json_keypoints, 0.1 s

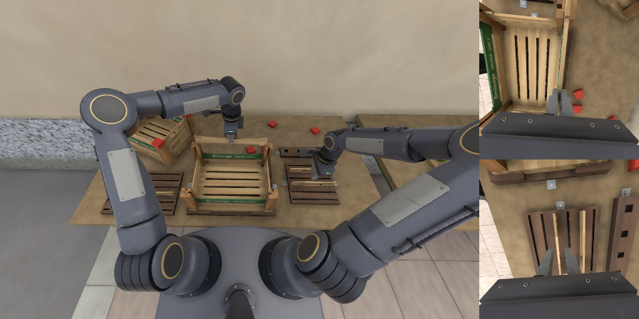R 400 -315 107, -1 0 -100, 100 -1 -1, 24. L 505 40 210, 0 4 -100, 100 0 0, 5. Base. Camera 44 0 746, 56 1 -83, 1 -100 0
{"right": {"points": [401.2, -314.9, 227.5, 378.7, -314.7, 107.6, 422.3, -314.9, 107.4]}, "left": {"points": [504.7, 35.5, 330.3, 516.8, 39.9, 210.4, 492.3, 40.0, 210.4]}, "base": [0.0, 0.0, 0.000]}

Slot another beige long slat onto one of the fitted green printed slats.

{"right": {"points": [401.2, -315.0, 227.4, 378.7, -314.7, 107.5, 422.3, -315.0, 107.3]}, "left": {"points": [504.0, 35.9, 325.3, 513.9, 40.3, 205.4, 493.9, 40.3, 205.4]}}
